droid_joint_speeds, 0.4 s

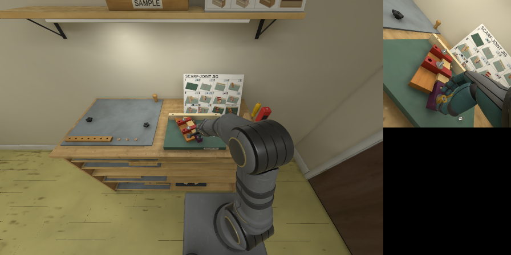R joints -23 14 -7 123 -40 8 50, 482 116 945, -1 0 -100, 100 8 -1, 23, tips 11 21 105, 20 56 105, 6 57 106. Torso joints 574. Base. Head 0 49. Camera 18 159 1544, 66 0 -75, 0 -100 0

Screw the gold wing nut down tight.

[-0.52, 0.10, -0.38, -0.09, -0.20, 0.36, 0.84, 0.90, 0.005, 0.003, 0.000, 0.000, 0.000, 0.000, 0.000, 0.000, 0.000, 0.000, 0.000, 0.000, 0.000, 0.00, 0.00]
